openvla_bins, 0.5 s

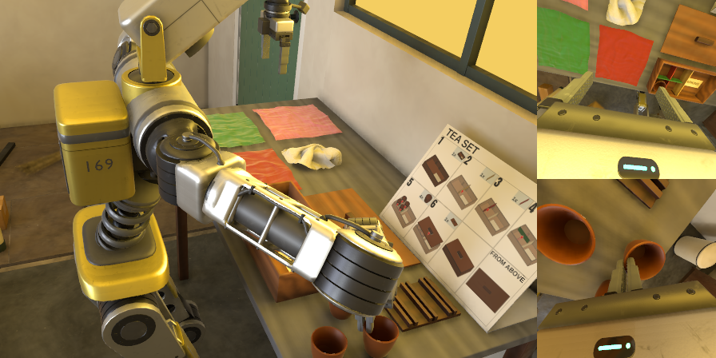R 188 281 974, 11 88 47, 91 10 -41, 5. L 13 -312 1336, -7 84 54, 37 52 -77, 110. Base. Camera 803, 7 -84 -53

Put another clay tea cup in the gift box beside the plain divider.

129 125 126 128 128 128 6 128 128 128 128 128 128 255 128 128 128
